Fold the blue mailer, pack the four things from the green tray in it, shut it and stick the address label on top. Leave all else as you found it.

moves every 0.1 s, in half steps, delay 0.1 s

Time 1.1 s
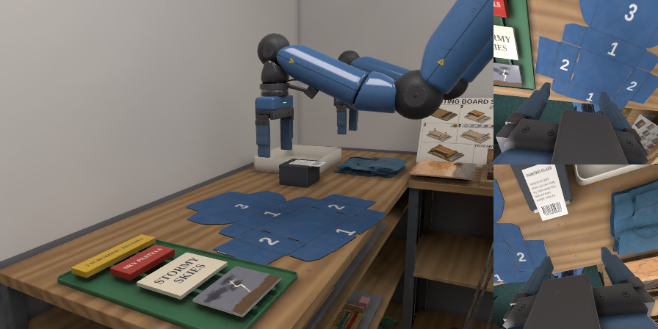C512 R585552604500600500556500583094e648512558 L516547491500600500556500583094e585513459

hold
B500502499
B501508497
B502517495
B503526492
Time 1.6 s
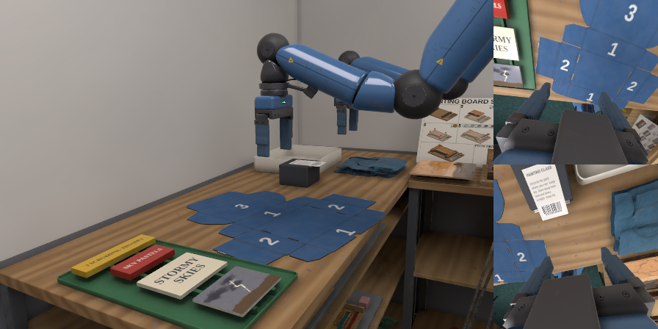C512 R585553604500600500556500583094e647512557 L515547491500600500556500583094e584513458

B504534490
B506541488
R496498495 L496502495 B507547486
B507552484
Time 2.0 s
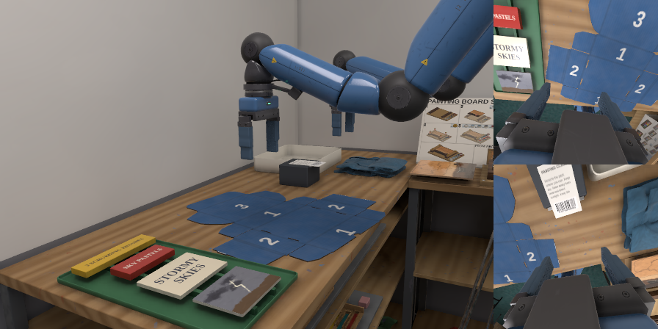C512 R578552594500600500559500581094e640512547 L505547484500600500559500581094e574513450

B507557482
B508560481
B508562481
B509563481
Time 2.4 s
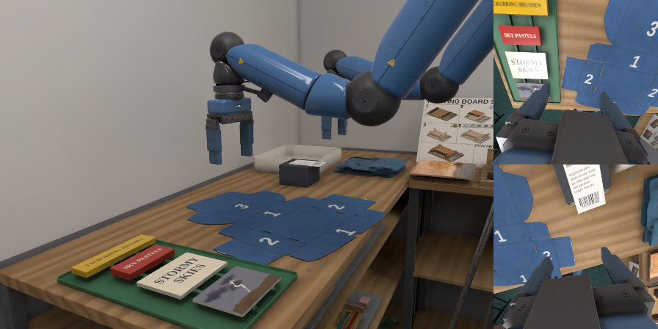C512 R568552580500600500563500577094e627512530 L488547474500600500563500577094e556513437

B509564480
B509563480
B508561481
B508558482
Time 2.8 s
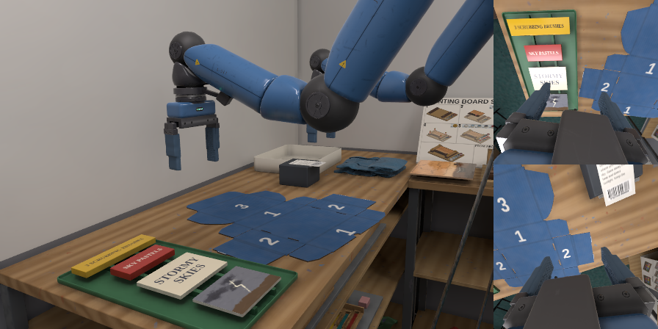C512 R554552565500600500568500573094e612512512 L469547464500600500568500573094e535513423

B507554483
B506549485
B505542487
B504535489
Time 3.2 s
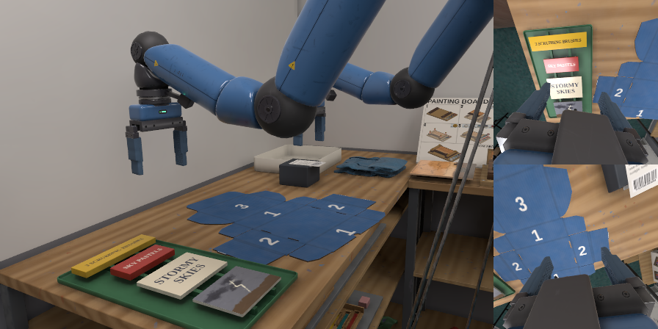C512 R542552552500600500572500570094e594512494 L451547456500600500572500569094e512513410

B504528491
B503521494
B502513496
hold
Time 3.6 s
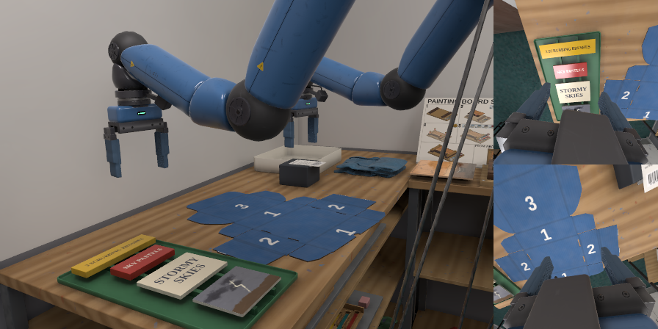C512 R537552547500600500573500568094e588512488 L444547453500600500573500568094e504513406

hold
hold
hold
hold
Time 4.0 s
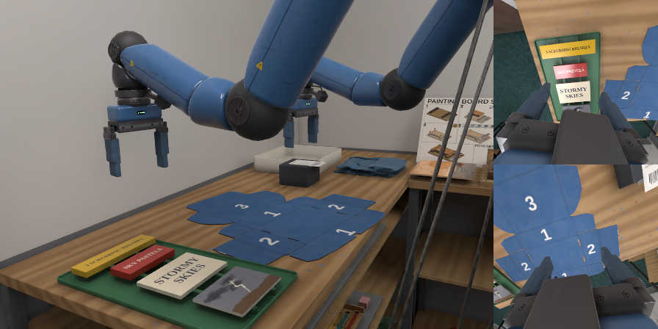C512 R538553548500600500573500568094e588512488 L445547454500600500573500568094e504513406

hold
hold
hold
hold
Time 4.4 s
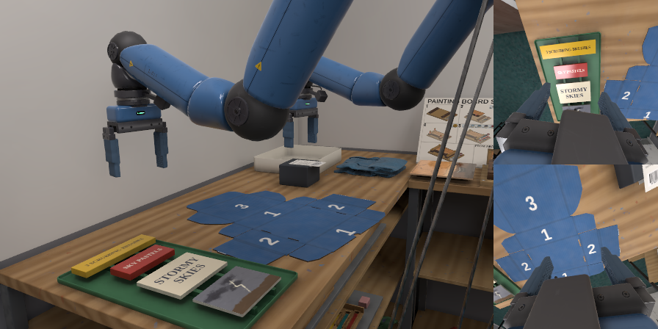C512 R538552548500600500573500568094e588512488 L444547453500600500573500568094e504513406

hold
R502502499 L502500499
R500512500e500512500 L500512500e500512500
R499526498e500528500 L499528498e500528500
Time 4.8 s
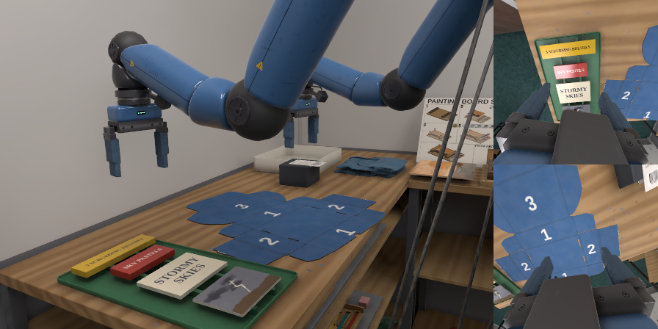C512 R538553548500600500573500568094e588512488 L445547454500600500573500568094e504513406

R500538500e500538500 L500540500e500540500
R500544500e500542500 L500544500e500542500
R500542500e500542500 L500540500e500542500
R500530500e498536501 L500528500e498536501
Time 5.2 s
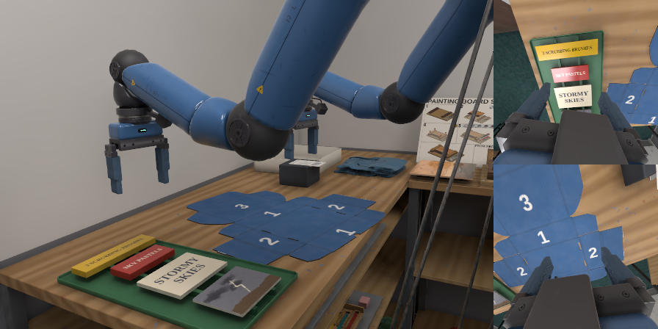C512 R538562548500600500573500568094e588519488 L445557453500600500573500568094e504521406

L500512500
hold
hold
hold
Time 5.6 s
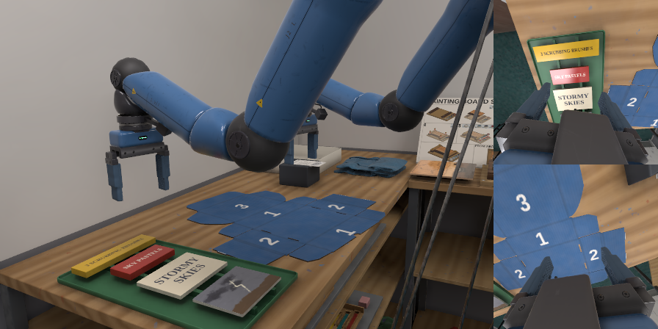C512 R538564548500600500573500568094e588524488 L445559454500600500573500568094e504526406

hold
R509504495 L518504502504500507500
R520508489500498500500 L537510504510498511500
R538514481 L568518507509498508500
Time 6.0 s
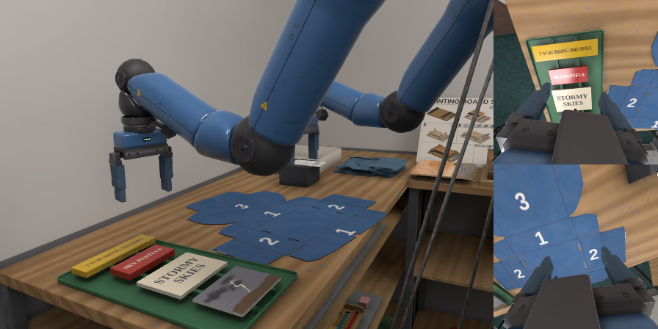C512 R539565547500600500573500568094e589524488 L447560454497600502573501568094e506527405

R550518474498498501500 L594522510505498502500
R557522470498496501500 L608528514501496497500
R559524467499496503500 L613532514500496494500
R561526469498496501500 L613532514497496492500
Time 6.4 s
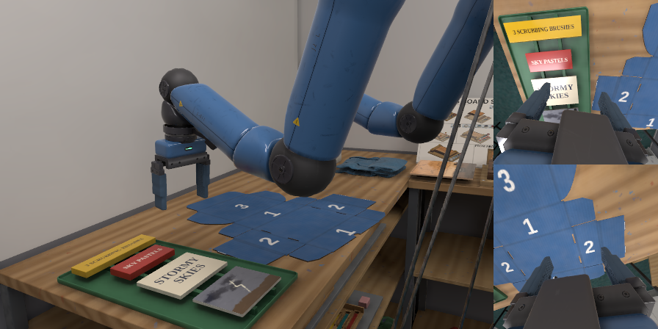C512 R550570541499600499571501570094e596530481 L468566456496600506572499570094e520534399

R559526469500496500500 L613532514497496492500
R559526467500496500500 L613532514496496493500
R559524467498496501500 L613532514496496493500
R559524469498496501500 L613532514496496495500
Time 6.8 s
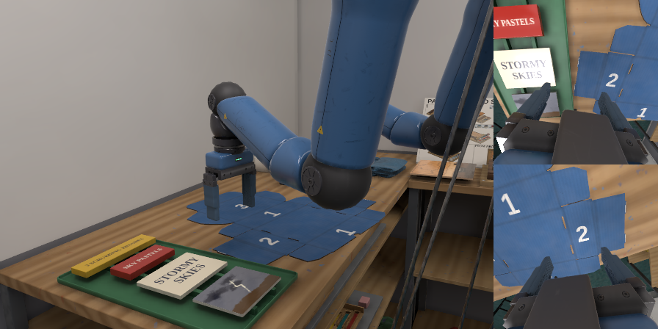C512 R563575534498600499569502572094e606535471 L493573459500600503569498572094e531537392

R559524467500496500500 L613532514499496498500
R559524467500496500500 L613532514501496497500
R559528469498496501500 L611534515
R552542472498494501500 L597546513
